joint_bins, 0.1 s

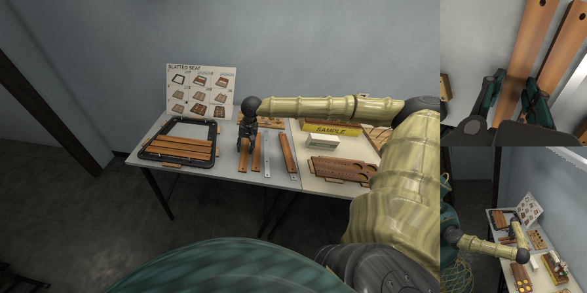R joints 102 65 71 120 90 80 -97, 628 -323 18, 0 0 -100, -49 -87 0, 47. Torso joints 562. Base. Head -18 45. Camera 128 -26 593, 67 -22 -71, -31 -95 0

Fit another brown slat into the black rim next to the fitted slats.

128 128 128 128 128 128 128 15 128 128 128 128 128 128
